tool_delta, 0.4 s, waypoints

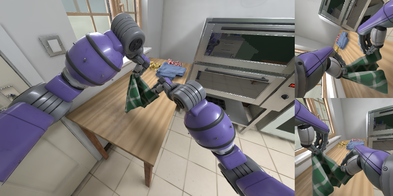R 29 283 395, -61 69 39, 40 -16 90, 0, tips 16 47 121, 20 59 125, 4 54 124, -13 53 122. L -50 219 431, -37 89 27, -59 -1 -81, 0, tips 16 -44 121, 20 -58 125, 4 -58 125, -13 -53 122. Base. Head 0 40. Camera 1315, 0 64 77, 100 0 0

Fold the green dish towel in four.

R504487470507466498500t503519490i500483493m501494497r500500500 L511514502504533497500t503480490i500516493m501508496r500500500 B500500500 E500500
